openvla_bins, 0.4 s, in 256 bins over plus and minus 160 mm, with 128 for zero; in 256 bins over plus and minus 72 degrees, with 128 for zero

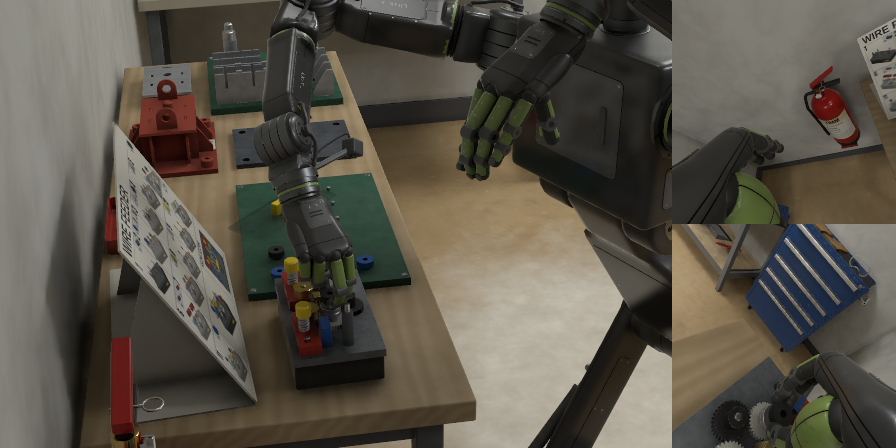R -7 95 1510, 2 88 47, 47 40 -78, 18, tips 15 31 124, 24 62 125, 6 65 125, -10 43 56, -22 41 51. L 189 -82 1167, 4 88 48, 85 -28 45, 96, tips 15 12 123, 21 -106 124, 4 -106 125, -13 -107 122, -28 -104 102. Base. Camera 1766, -4 -88 -47

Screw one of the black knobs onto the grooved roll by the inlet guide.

128 128 128 128 137 133 9 129 131 127 128 127 128 128 126 127 128 128 128 128 128 128 128 128 128 128 128 128 255 128 128 128 128 128 128 128 128 128 128 128 128 128 128 128 128 128 128
